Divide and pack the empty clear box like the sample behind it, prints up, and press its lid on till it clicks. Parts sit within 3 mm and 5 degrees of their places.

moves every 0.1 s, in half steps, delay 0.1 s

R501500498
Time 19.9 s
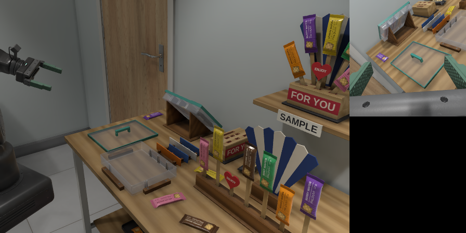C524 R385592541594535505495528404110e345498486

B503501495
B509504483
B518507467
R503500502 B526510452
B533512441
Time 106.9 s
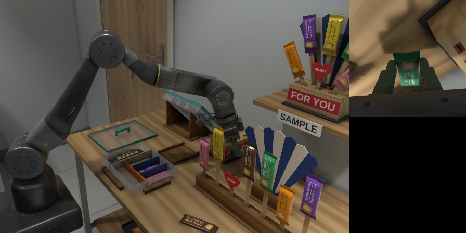C524 R552638484532594507505491599035e450548479

R366494501511558529500
R365494502509560527500
R365492502505560526500
R365492502503558525500
R366492498502554524500
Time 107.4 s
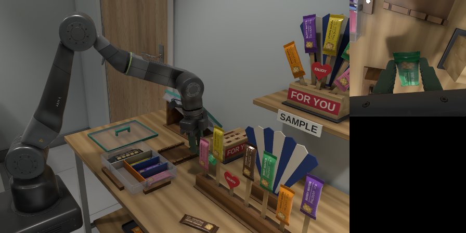C524 R514636485510599503562492578035e426533478

R367494489501546521500
R373496476499532514500
R377498464498518509500
R380498456
R382500453
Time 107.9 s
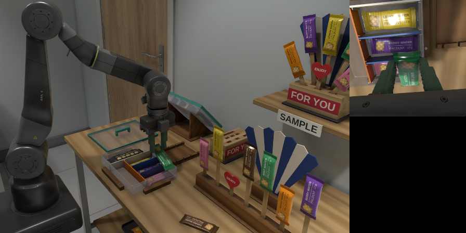C524 R484635480500600501581499559035e409527473

R393500456
R408500462
R435500473
R458500483
R480500493
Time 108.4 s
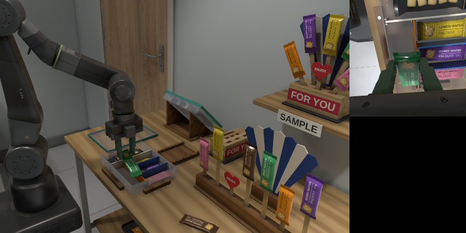C524 R460635470500600501581500559035e385523466

R494500498
R500500500
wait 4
R503500500
hold
R500500500
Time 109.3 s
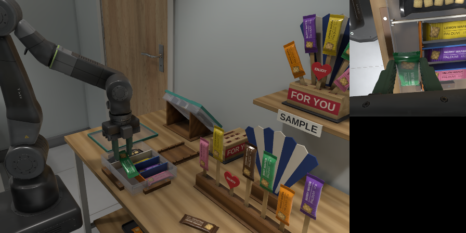C524 R459635470499600501581500559035e383523466

hold
hold
R499510502
R499520502500500503500
R499526502
R500528500
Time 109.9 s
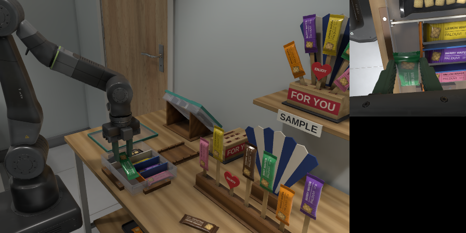C524 R459637470498600501581501559035e385523466

R500528500
R500528500
R499526502
R497522500500498500510
R498512499500498500505
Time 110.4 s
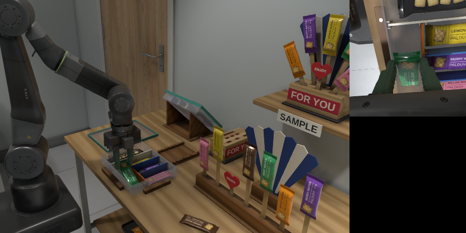C524 R459645470498600501581501559035e391524468

R500504500
hold
hold
hold
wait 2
R506496489500502497460
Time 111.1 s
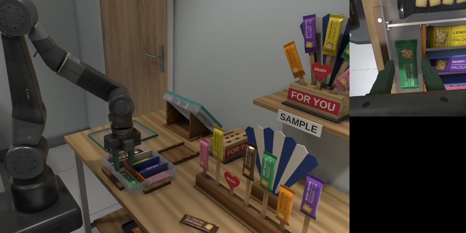C524 R459646470498600501580501560040e393524468

R513494480498502496500
R515494477
R512496481497500498500
R506496489
R502500497
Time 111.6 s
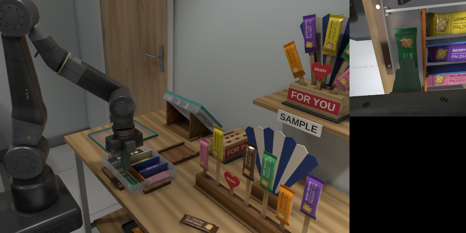C524 R461645465500600500581500559000e394524468

R500512500
R500526500
R500534500
R500534500
R499524502
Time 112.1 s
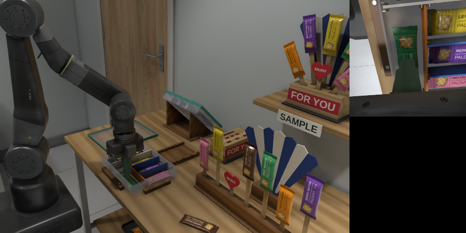C524 R462650465500600500580500559000e398524469

R499516502
R499508502
R499506504
hold
R500504503
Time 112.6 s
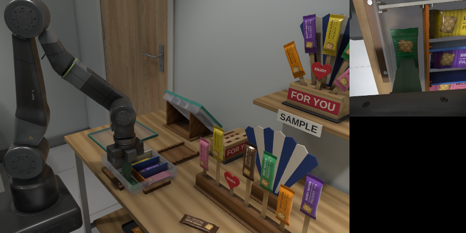C524 R462653465500600500580500559000e401525469

R500490503
R500474503502500501540
R499460502500500500540
R498456499500500500540
R497460500500500500540
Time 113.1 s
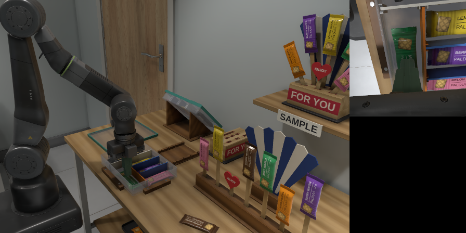C524 R462649466500600500581500559000e397524468

R499470502500500500540
R500484500500500500533
R500496500
hold
hold
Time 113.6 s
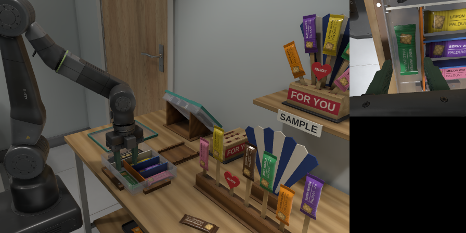C524 R462642465500600500581500559048e391524467

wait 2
R494498521503500502534
R489498547506498505500
R483498578510498507500
R481498601513498510500
R478496614514498511500
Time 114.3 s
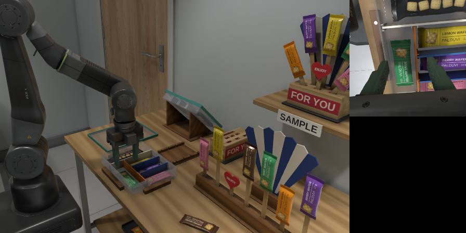C524 R460642475497600504580500560069e391524468

R474496619516498512500
R475496622516498512500
R475496622516500512500
R475496622517500513500
R475496622517498513500
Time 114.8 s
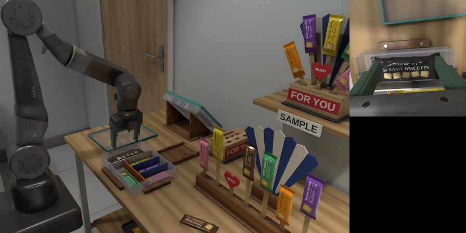C524 R454641506487598516579501561082e395524473

R475494622516498512500
R474494619517498511500
R477498606517498511500
R482502587513500510500
R489510557508500506500
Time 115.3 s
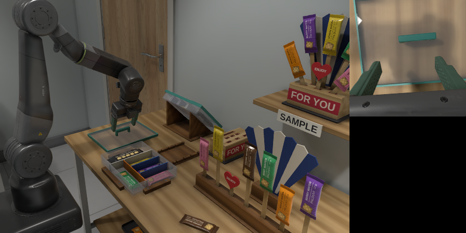C524 R448641537476593529578500563082e401526483

R493516530506500502500
R497512510
R499504502
hold
hold
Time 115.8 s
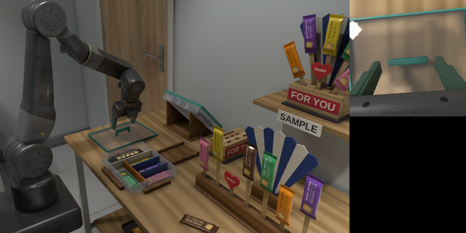C524 R446643546474591533578500562082e404528487

hold
R497512500
R496524502500498500500
R495532504
R496532502
R497530500
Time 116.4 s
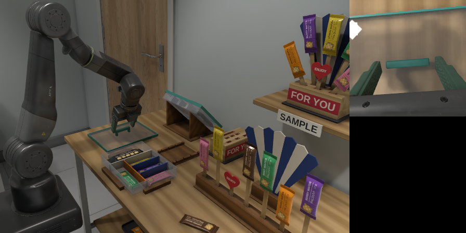C524 R446649546473591533578500563082e406529490

R498522499
R498512499
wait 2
R498498499500500500460
R498498499500500500460
R500500500500500500460
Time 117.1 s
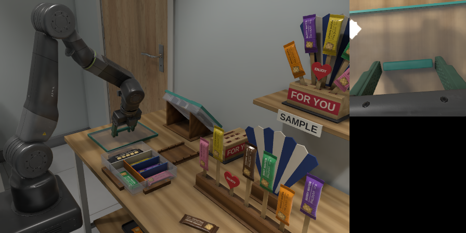C524 R445653546473591533578500563082e408530493

hold
R498498499500500500460
R498498499500500500490
R498498499500500500490
R500498500500500500490
hold
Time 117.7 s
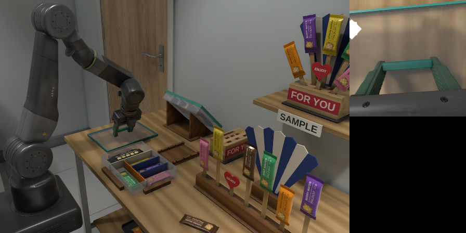C524 R445653547473591533578500563068e408530493

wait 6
R498498496
hold
hold
hold
R500478500
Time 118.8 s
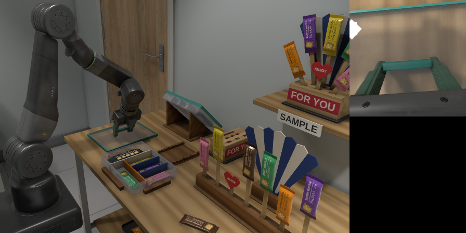C524 R445653546473591533578500563068e408530492

R500456497500502500500
R503436490498506499500
R508430476496514499500
R517444448491534498500
R528468421487554497500
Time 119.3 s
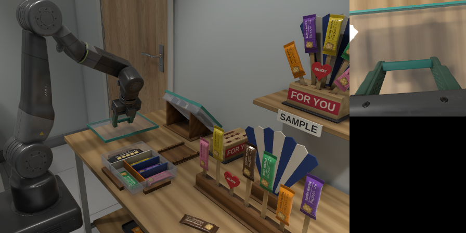C524 R447639543477592533583501556068e401527485

R534486403485568496500
R536498397488574496500
R539502394492576494500
R540502392495576494500
R540500392498576493500
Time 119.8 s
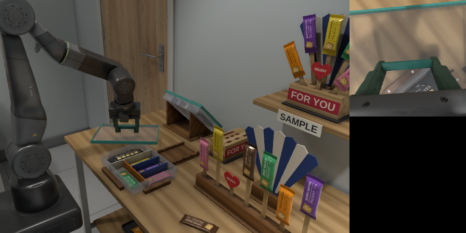C524 R456637516501595531600501494068e389524470

R539500394502576494500
R537500400506572492500
R535500408509566492500
R530500422509556494500
R523500437508544496500
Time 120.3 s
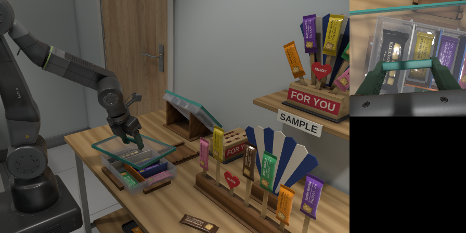C524 R465637490526593528576498435068e379523464

R516502457505532496500
R511500473505520496500
R505500486
R504500495500502500500
hold
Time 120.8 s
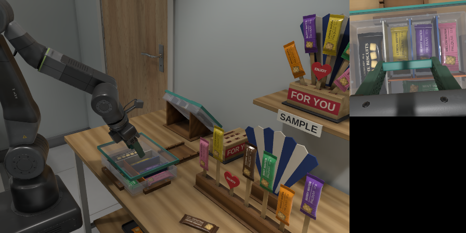C524 R468637481533591526561500420068e378523464

R499498502
R499500502
R500512503
R500524503500502497500
R500526503
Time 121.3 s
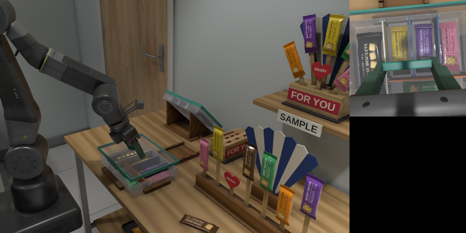C524 R469639481533591525560500420068e379523465

R499522502
R499520502
R500520500
R500518500
R500520500
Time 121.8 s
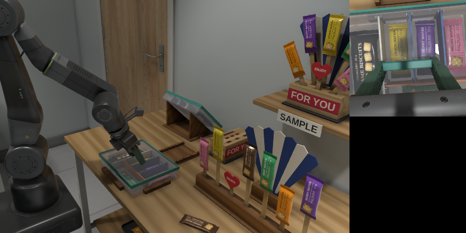C524 R469645482534591525560500420068e385523466

R498526499
R498534499
hold
hold
R500520500
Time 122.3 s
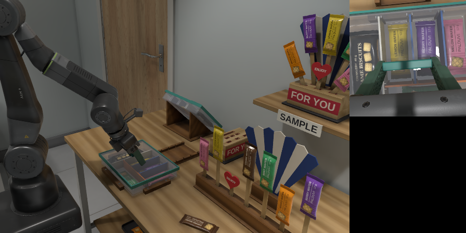C524 R469645482536590526560500420068e386523466

R498510499
R498498499
R498490499
R498488499
hold
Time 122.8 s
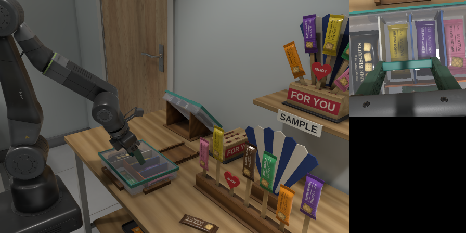C524 R469644482534591525560500420068e384524466

hold
R500496500
hold
hold
R500502500
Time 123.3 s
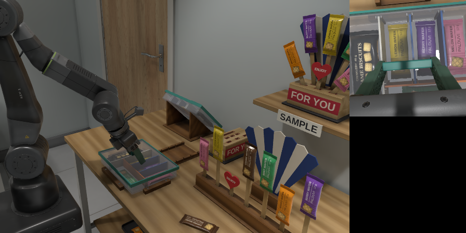C524 R469644482534591525560500420068e384523466

R500506500500500500519
R500506500
hold
hold
R499498502
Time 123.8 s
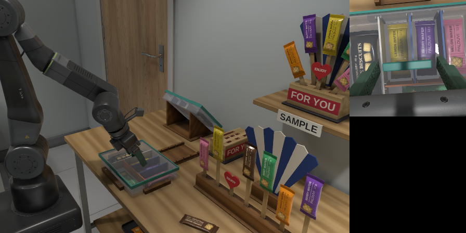C524 R469644482534591525560500420087e385523466

R499482502
R500462500
R498438499
R498424499
R499420502
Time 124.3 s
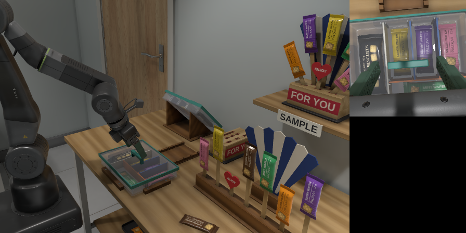C524 R469635482534591525560500420087e378523464

R499428502
R500446500
R500464500
R502482501
hold
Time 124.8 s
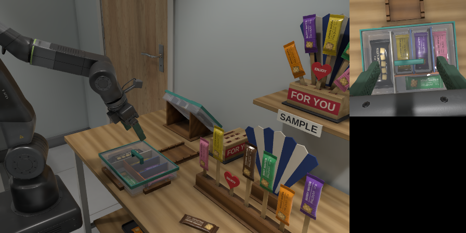C524 R468620482534591525560500420087e366525461

hold
hold
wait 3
R500502503
hold
hold
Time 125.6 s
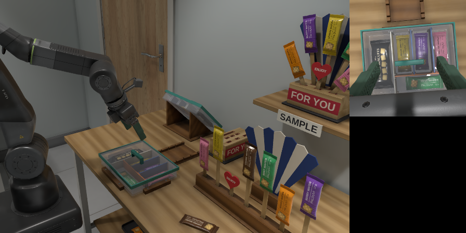C524 R469620482534591525560500420087e366525461

hold
hold
hold
hold
hold
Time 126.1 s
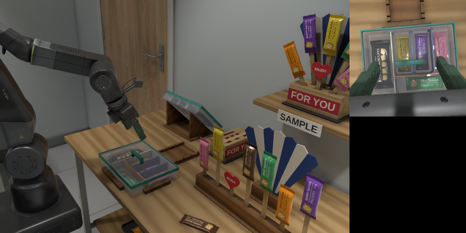C524 R469620482534591525560500420087e366525461

hold
hold
hold
hold
hold
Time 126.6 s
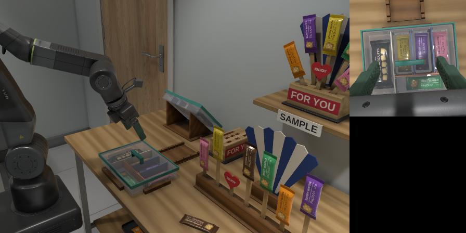C524 R469620482534591525560500420087e366525461

done
